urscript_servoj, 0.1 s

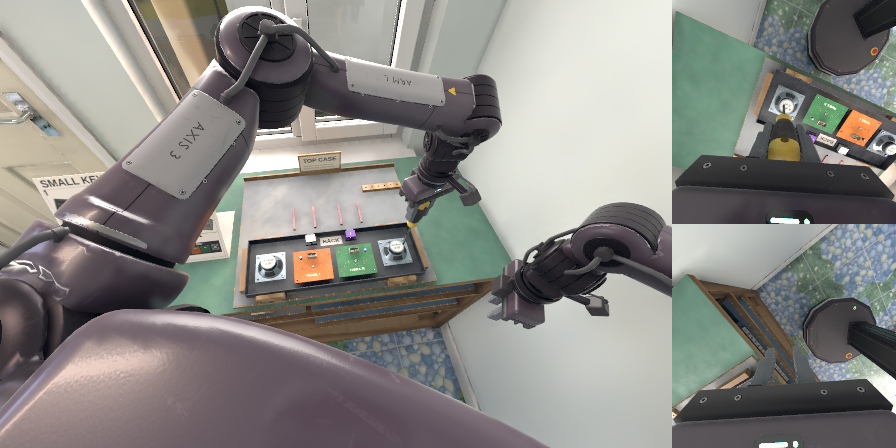R joints 87 58 -100 116 -78 -8 58, 403 -231 177, 0 1 -100, -100 0 0, 25. L joints 104 0 -114 69 -72 21 27, 539 -17 243, 0 0 -100, -74 67 0, 31. Torso joints 772. Base. Head 22 55. Camera 123 25 732, 53 21 -82, 37 -93 0
servoj([1.5119, 1.0036, -1.7508, 2.0298, -1.3689, -0.1339, 1.0154]) # right
rq_move(197) # right
servoj([1.8182, 0.0083, -1.9969, 1.2064, -1.2574, 0.3748, 0.4684]) # left
rq_move(182) # left
set_torso([0.772])
set_base([0.000, 0.000, 0.0000])
set_head([0.3820, 0.9604])

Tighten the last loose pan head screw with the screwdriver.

servoj([1.5137, 1.0035, -1.7496, 2.0310, -1.3714, -0.1319, 1.0168]) # right
servoj([1.8085, -0.0065, -1.9843, 1.2003, -1.2576, 0.3641, 0.9337]) # left
rq_move(254) # left
set_torso([0.771])
set_base([0.000, 0.000, 0.0002])
